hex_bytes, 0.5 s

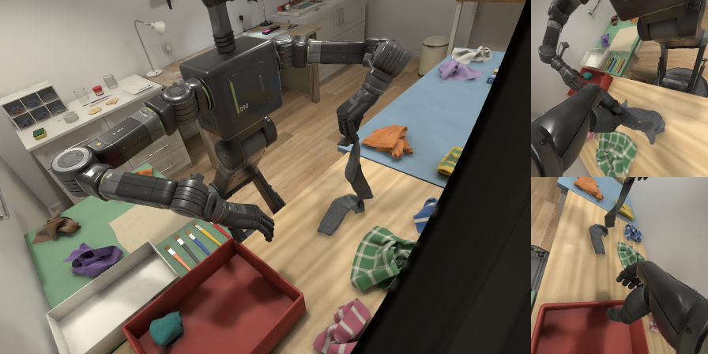R -144 628 519, 1 100 0, 96 -1 26, 56, tips 15 11 124, 22 83 125, 4 83 126, -13 83 122, -28 85 109. L 167 516 758, 7 100 1, 99 -7 14, 0, tips 15 -46 123, 25 -46 124, 5 -49 126, -13 -47 122, -28 -49 110. Base. Camera 1619, -11 64 76, 99 17 0

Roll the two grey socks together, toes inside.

6DE3CD7867FA80380069080080080080080080080080080080080080080080080067759B7DF7B2789B8AFFF800800800800800800800800800800800800800800800800800800
